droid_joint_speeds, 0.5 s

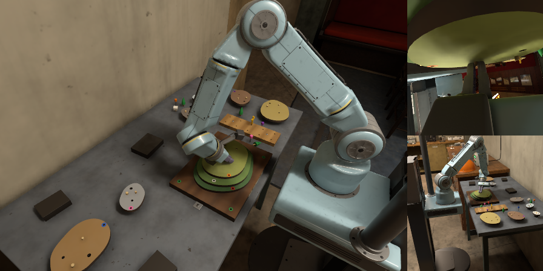R joints -17 45 19 118 -54 78 -17, 369 121 865, -35 -60 -72, 85 -52 2, 5. Torso joints 521. Base. Camera 164 674 1445, 37 -67 -64, -85 -52 5

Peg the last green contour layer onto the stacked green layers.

[0.00, 0.00, 0.00, 0.00, 0.00, 0.00, 0.00, 0.72, 0.000, 0.000, 0.000, 0.000]
